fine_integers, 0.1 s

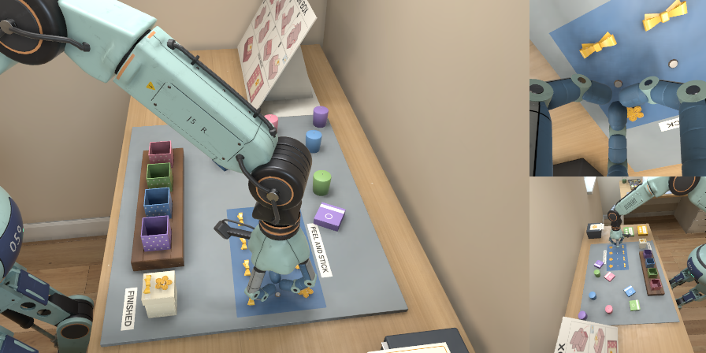R 552 -251 30, 1 -1 -100, 84 54 0, 8, tips 0 -15 130, 9 5 129, -9 5 129. Base. Camera 438 -690 673, 15 74 -66, 98 -20 1
55244,-25081,3050,15022,27492,-61,782,0,-1486,12982,903,519,12890,-907,518,12891,0,0,0

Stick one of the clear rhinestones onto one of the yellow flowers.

55244,-25081,2950,15022,27492,-59,1753,0,-1707,13297,1459,858,13246,-1463,857,13247,1,24,0
